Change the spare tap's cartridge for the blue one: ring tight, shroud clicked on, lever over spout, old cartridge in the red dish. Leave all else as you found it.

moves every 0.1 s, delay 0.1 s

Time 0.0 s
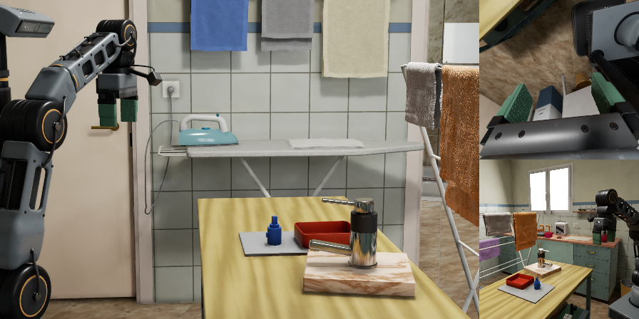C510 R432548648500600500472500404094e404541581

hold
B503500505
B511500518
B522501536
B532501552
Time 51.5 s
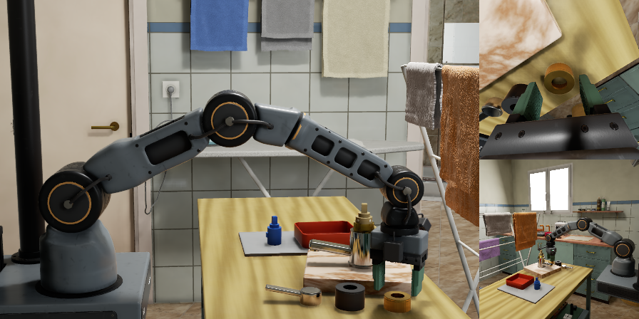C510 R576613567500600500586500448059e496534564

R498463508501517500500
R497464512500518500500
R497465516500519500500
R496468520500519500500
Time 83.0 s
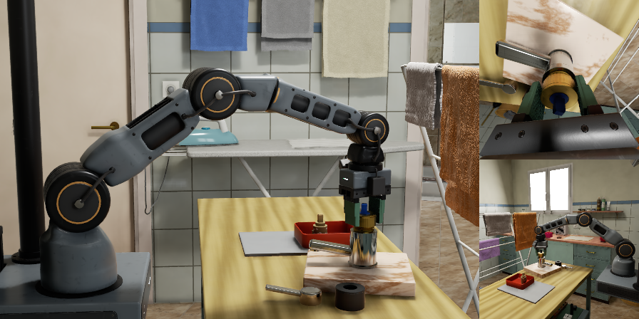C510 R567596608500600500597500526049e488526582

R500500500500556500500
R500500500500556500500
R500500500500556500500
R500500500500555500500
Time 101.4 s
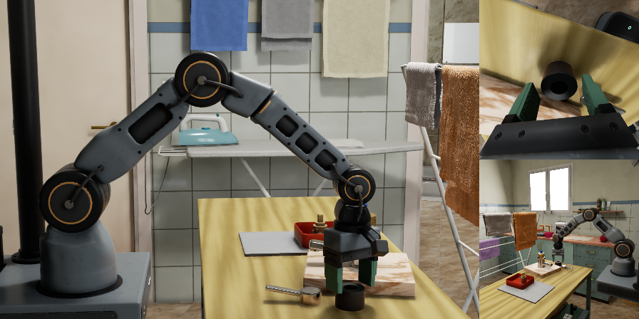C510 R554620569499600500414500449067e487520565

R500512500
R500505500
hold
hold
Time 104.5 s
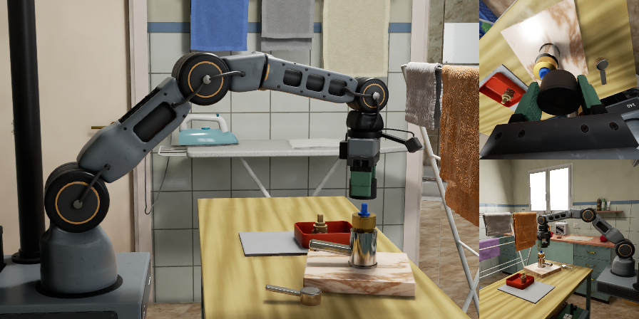C510 R566579605500600499477499403055e486523581

R502517506
R500511500
R500504499
hold
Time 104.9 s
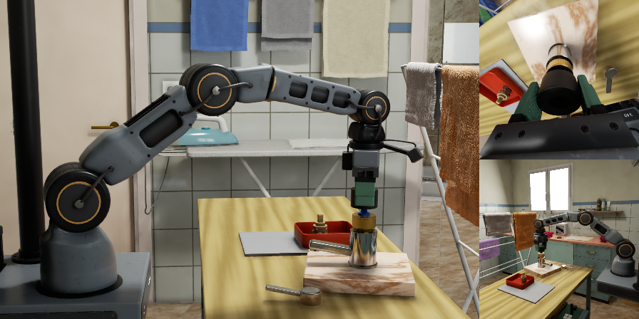C510 R567585608500600500483500401055e487524582

hold
R500502500
R500505500
R500508500
R500509500
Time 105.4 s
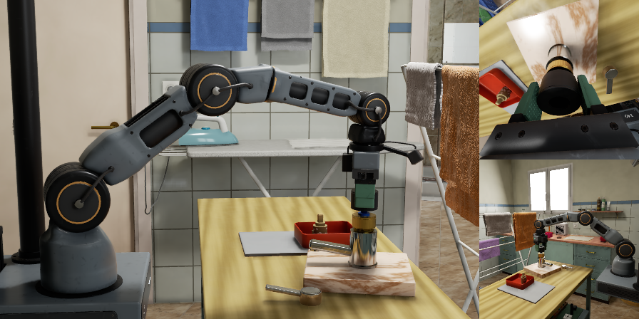C510 R567586608500600500483500401055e487525582

R500508500500503500500
R500506500500507500500
R500505499500511499500
R500505499500514500500
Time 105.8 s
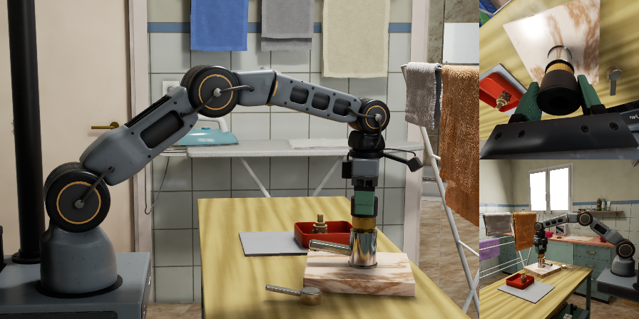C510 R567590608500600500476500403055e488525582

R500504500500516500500
R501504500500517500500
R500502500500511500500
hold
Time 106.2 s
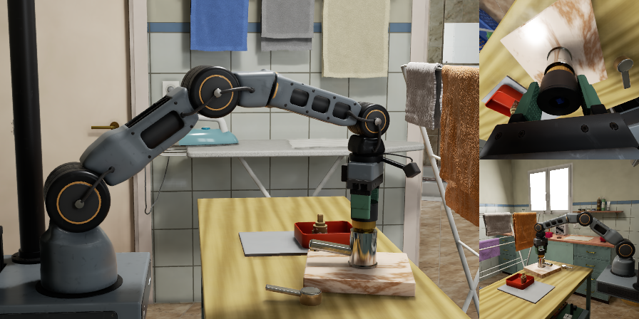C510 R567591608500600500454500411055e488525582

hold
R500505500
R500510500
R500512500
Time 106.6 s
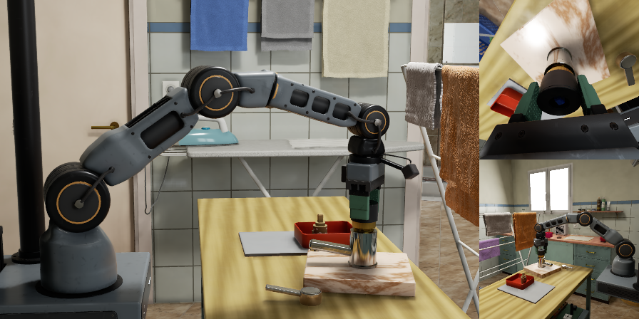C510 R567593608500600500453500411055e488526582

R500511500
R500513499
R500515499
R500517500
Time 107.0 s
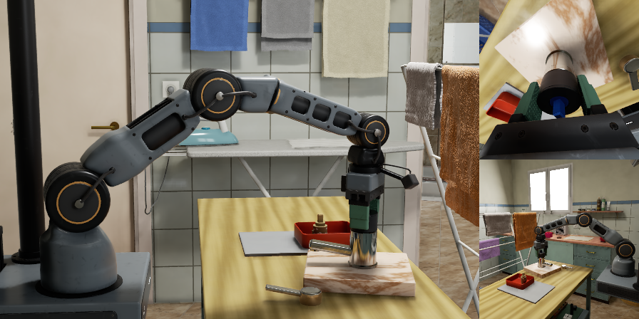C510 R567597608500600500454500411055e489527582

R500522500
R500523500
hold
hold
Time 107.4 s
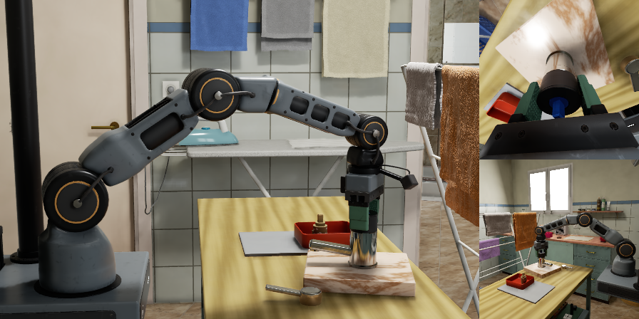C510 R567597608501600500453501412055e489527582

R500512500
R500503500
R500499500
R500498500500500501500
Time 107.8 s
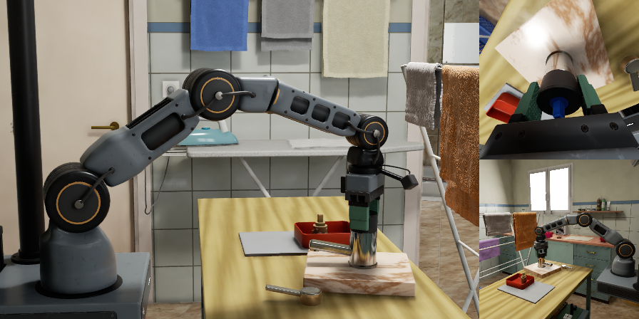C510 R567597608501600500453500411055e488527582

hold
hold
R500499500
R500500500500500501510
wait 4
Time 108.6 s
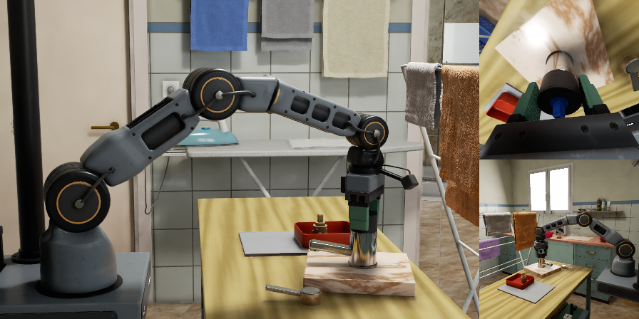C510 R567597608501600500453500411065e489527582

hold
R500499500
R500491500
R500481500
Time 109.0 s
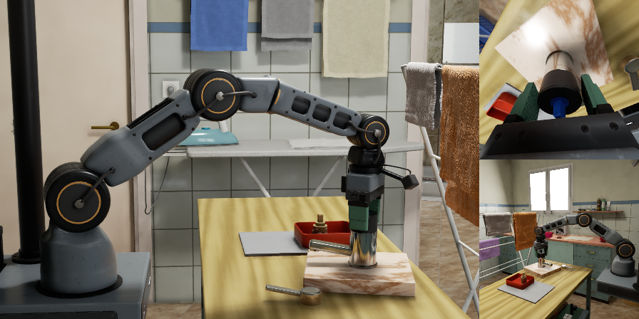C510 R567596608500600500453500411065e489526582

R499470500
R498464498500500500496
R491470490500499500500
R482481479500498500500
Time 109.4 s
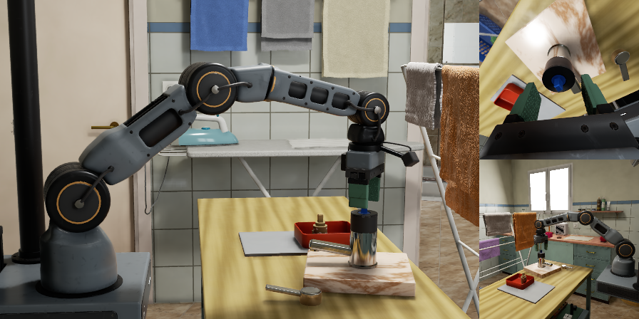C510 R565582606500600500454500411063e485522580

R473493470500496500500
R467501465500494500500
R466509463500492500500
R467516464500491501500
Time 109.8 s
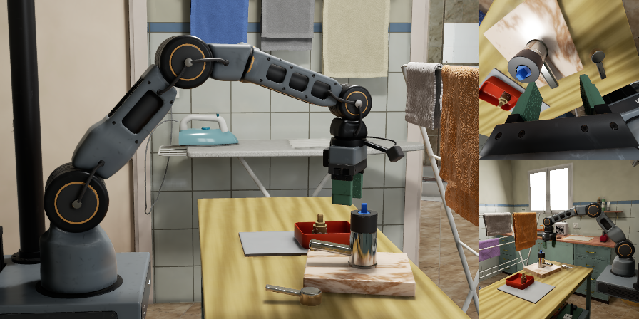C510 R552582592501600500462501408061e473509573

R470524467499491501500
R473530470499491500500
R476536474500491500500
R481540479500491500500
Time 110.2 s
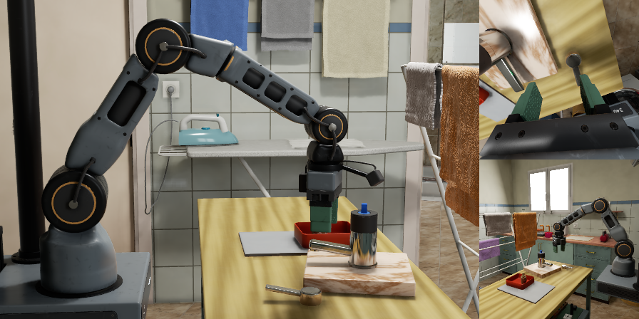C510 R540595579501600500475500403061e467504568

R487544485500492501500
R491543491499493501500
R495534495499495500500
R498522498500497499500
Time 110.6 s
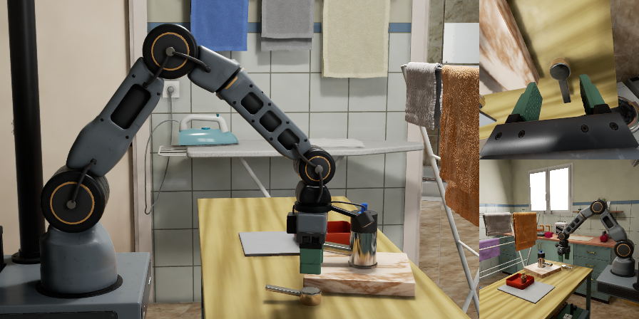C510 R536612574500600500485500401061e472507567

R499511500
R500503500500500500500
R500500500
hold
R500501500500500500493
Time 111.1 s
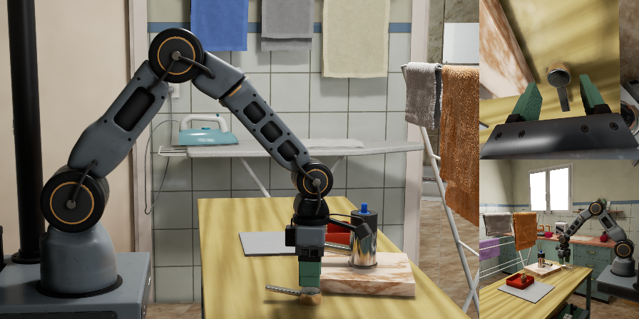C510 R536615574500600500486500401061e474508567

R500508500
R500515500
R501519500
R500518500
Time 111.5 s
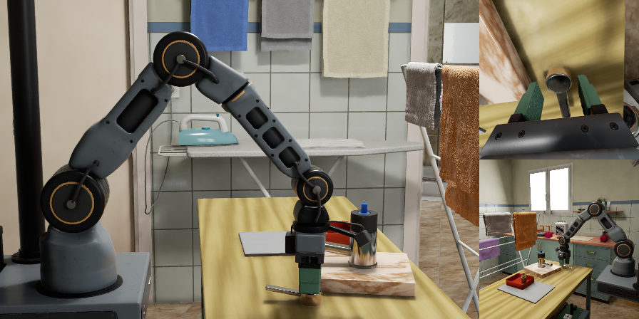C510 R536621574500600500486500401054e477511567

R500514500
R500510500
hold
R500501500
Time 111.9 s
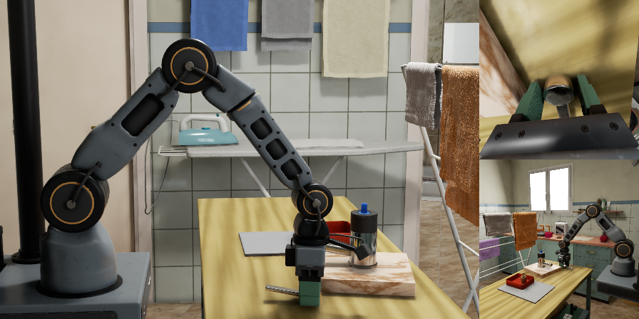C510 R536625574500600500486500401054e479513568

R500500500500500500460
R500500500500500500460
R500500500500500500460
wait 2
R500500500500500500460
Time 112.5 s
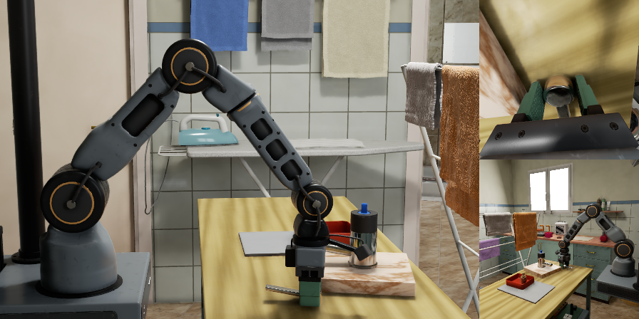C510 R536625574500600500486500401041e479513568

R500500500500500500490
R500500500500500500490
R500500500500500500490
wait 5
R500487500
R500473500
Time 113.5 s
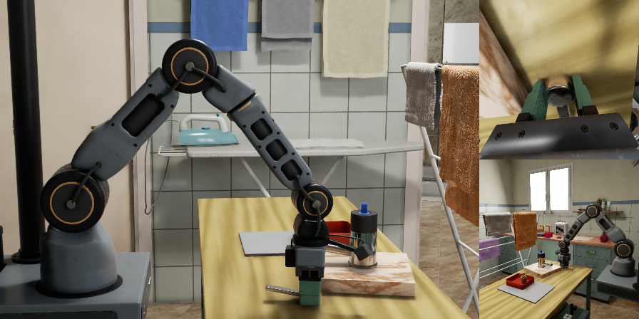C510 R536624574500600500486500401041e478512568

R501460502
R504453504
R508450508
R511451512
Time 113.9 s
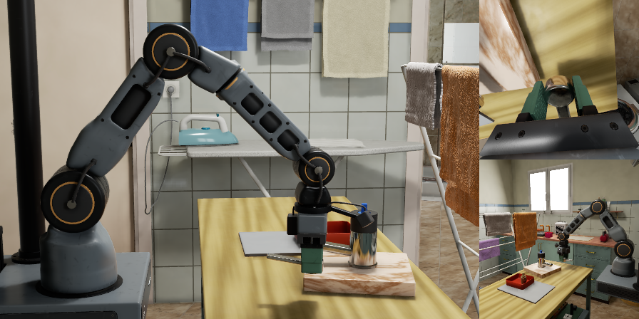C510 R538604576500600500486500401041e469505567

R516455517
R521459522500501500500
R525466527
R528471531
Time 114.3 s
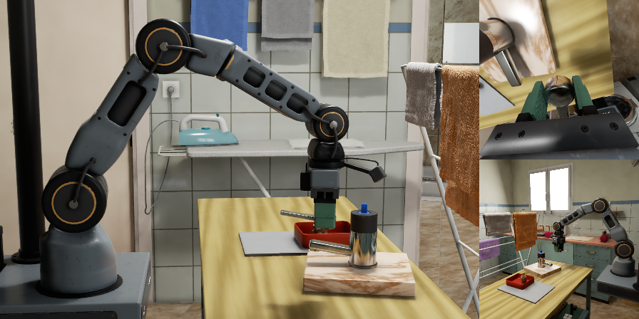C510 R546586585500600500485500401041e469505570

R531478535
R533485536501501500500
R533493536
R531499533
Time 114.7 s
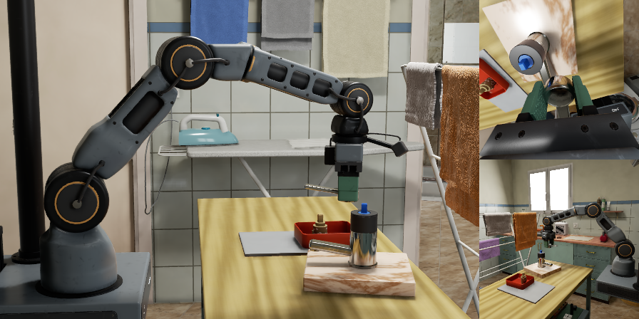C510 R560579600500600500484500401041e480515577

R523505525
R514509515
R506506506
hold
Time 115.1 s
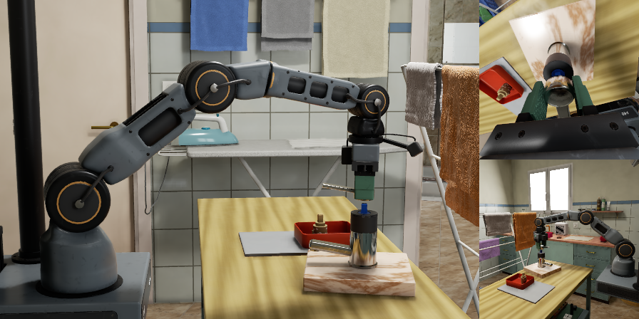C510 R566582608500600500484500401041e487524581

hold
hold
R500503500
R500506500
R500508499
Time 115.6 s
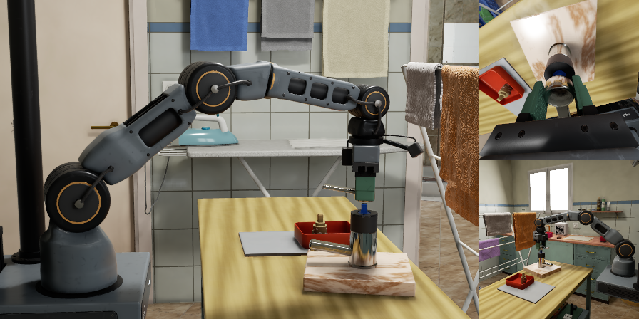C510 R566583608500600500484500401041e487524581

R500508499
hold
hold
hold
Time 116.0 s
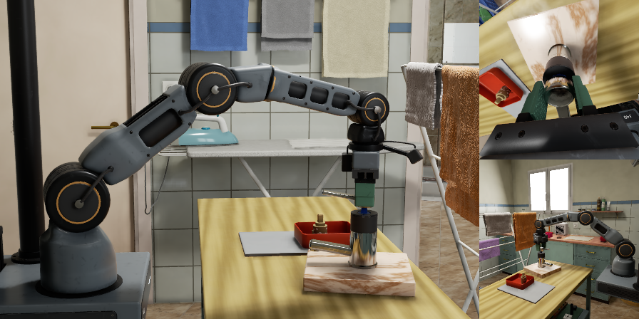C510 R566585608500600500484500401041e487524581

R501505500
R500510500
R500514500
R501514500
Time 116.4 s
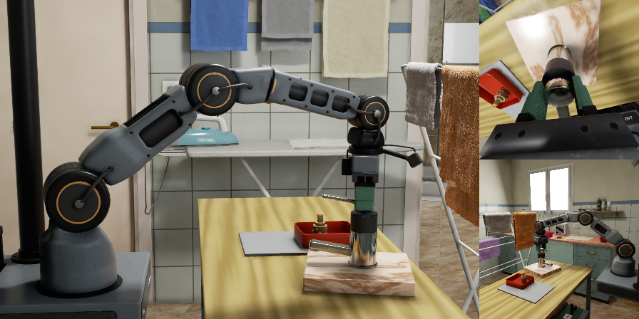C510 R566588608500600500484500401041e487524582

R500513500
R501516500
hold
hold
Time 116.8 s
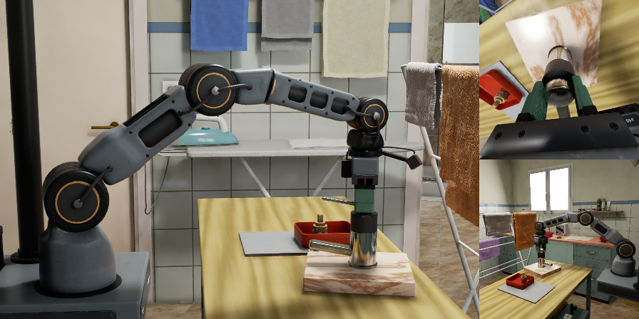C510 R566588608501600501484501401041e487525582

R501508500
R501502500499500501511
R501500500
hold
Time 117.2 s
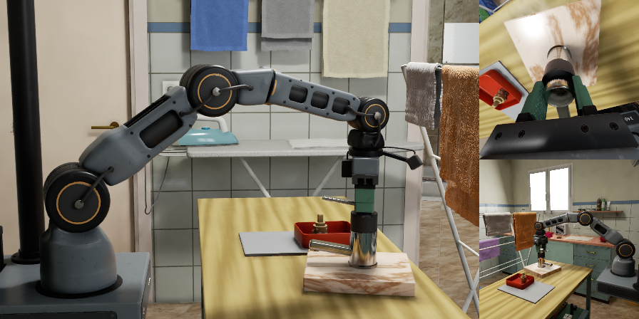C510 R566588608500600500484500401041e487525582

hold
hold
hold
R500497500500500500528
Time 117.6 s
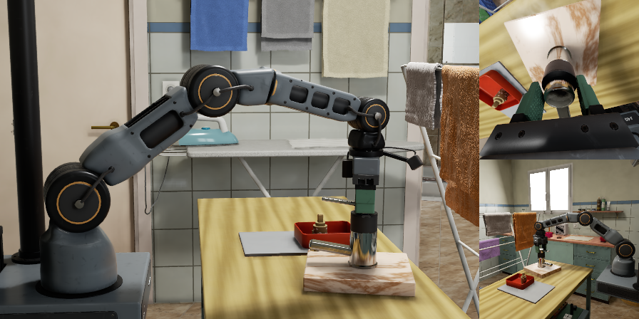C510 R567588608500600500484500401052e487525582

R500486500
R498474500
R490468501
R481468503
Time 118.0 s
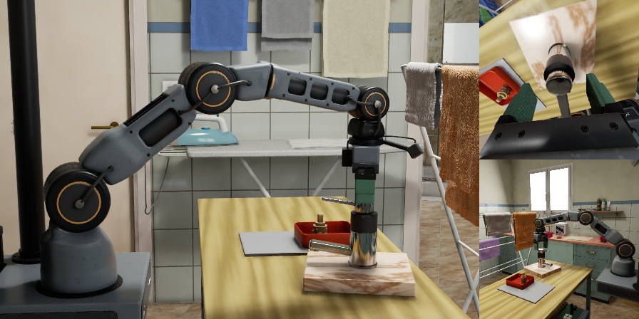C510 R565579608500600500484500401080e485522581

R473474505
R470483505
R476490504
R484494502
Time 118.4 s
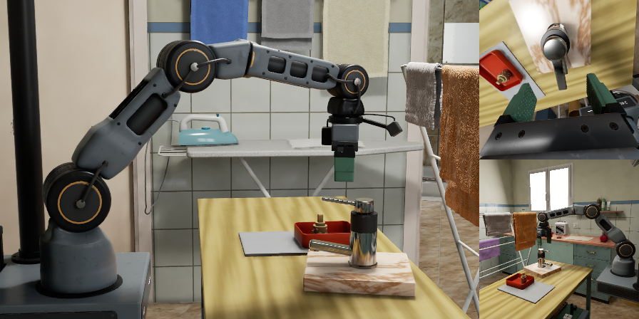C510 R554571610501600500484500401080e475512580

R492498501
hold
hold
hold
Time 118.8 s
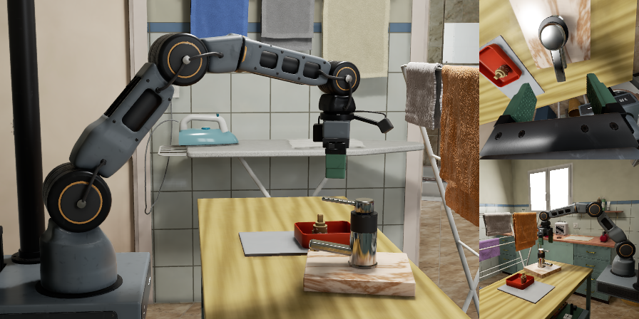C510 R552570610500600500484500401080e473511580

hold
hold
hold
hold
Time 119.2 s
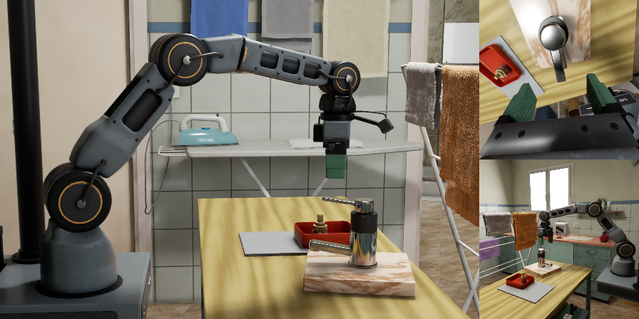C510 R552570610500600500484500401080e473511580

hold
hold
hold
hold
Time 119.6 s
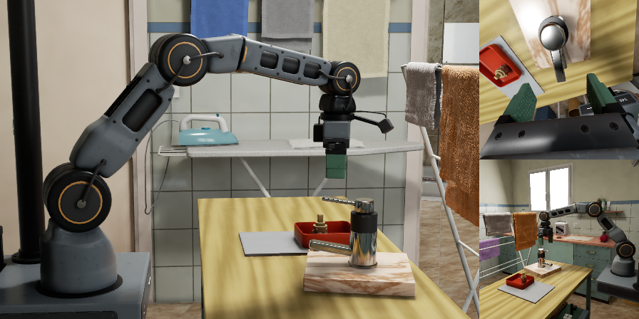C510 R552570610500600500484500401080e473511580

done
